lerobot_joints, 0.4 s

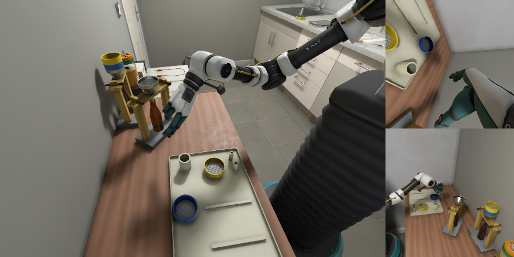R joints 19 35 98 43 -65 -63, 571 -413 218, 50 -39 -77, 59 80 -3, 96, tips 15 -13 123, 24 106 124, 6 106 125, -10 40 66, -21 39 59. Torso joints 435. Base. Camera 740 25 619, -37 -63 -69, -85 53 -3
{"j1.pos": 19.3, "j2.pos": 34.7, "j3.pos": 98.0, "j4.pos": 43.0, "j5.pos": -65.4, "j6.pos": -62.6, "grip.pos": 100, "thumb_x.pos": 14.6, "thumb_y.pos": -12.5, "thumb_z.pos": 122.9, "index_x.pos": 23.9, "index_y.pos": 105.7, "index_z.pos": 124.3, "middle_x.pos": 5.9, "middle_y.pos": 106.2, "middle_z.pos": 125.3, "ring_x.pos": -9.9, "ring_y.pos": 39.7, "ring_z.pos": 65.6, "little_x.pos": -21.5, "little_y.pos": 38.8, "little_z.pos": 59.4, "t1.pos": 434.5, "forward.pos": 0.0, "left.pos": 0.0, "turn_left.pos": 0.0}

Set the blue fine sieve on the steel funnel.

{"j1.pos": 20.5, "j2.pos": 22.8, "j3.pos": 92.5, "j4.pos": 45.1, "j5.pos": -66.0, "j6.pos": -80.7, "grip.pos": 100, "thumb_x.pos": 14.7, "thumb_y.pos": -13.4, "thumb_z.pos": 123.2, "index_x.pos": 23.9, "index_y.pos": 106.1, "index_z.pos": 124.4, "middle_x.pos": 5.8, "middle_y.pos": 106.8, "middle_z.pos": 125.1, "ring_x.pos": -9.9, "ring_y.pos": 39.6, "ring_z.pos": 65.6, "little_x.pos": -21.2, "little_y.pos": 38.8, "little_z.pos": 59.5, "t1.pos": 434.5, "forward.pos": -0.2, "left.pos": -0.1, "turn_left.pos": 0.0}
